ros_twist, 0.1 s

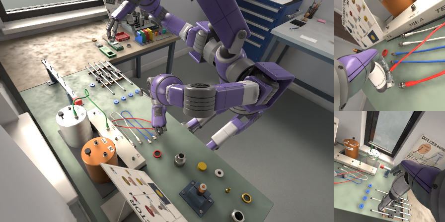R 472 -292 315, -2 14 -99, 99 14 0, 96, tips 15 -12 123, 21 106 124, 4 106 125, -13 107 122. L 430 53 14, -25 15 -96, -51 -86 0, 2, tips 18 -34 106, 18 -57 108, 7 -44 65, -10 -41 57. Base. Camera 713 503 720, -38 -57 -73, -88 45 11

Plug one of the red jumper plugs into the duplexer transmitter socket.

right_twist: {linear: {x: 0.000, y: 0.000, z: 0.000}, angular: {x: 0.00, y: 0.00, z: 0.00}}
right_gripper: {position: 0.096}
right_thumb: {thumb_x: 0.000, thumb_y: 0.000, thumb_z: 0.000}
right_index: {index_x: 0.000, index_y: 0.000, index_z: 0.000}
right_middle: {middle_x: 0.000, middle_y: 0.000, middle_z: 0.000}
right_ring: {ring_x: 0.000, ring_y: 0.000, ring_z: 0.000}
left_twist: {linear: {x: 0.089, y: 0.065, z: 0.041}, angular: {x: -0.34, y: -0.59, z: 0.07}}
left_gripper: {position: 0.000}
left_thumb: {thumb_x: 0.000, thumb_y: 0.000, thumb_z: 0.000}
left_index: {index_x: 0.000, index_y: 0.000, index_z: 0.000}
left_middle: {middle_x: 0.000, middle_y: -0.010, middle_z: -0.007}
left_ring: {ring_x: 0.000, ring_y: -0.010, ring_z: -0.009}
cmd_vel: {linear: {x: 0.000, y: 0.000}, angular: {z: 0.00}}
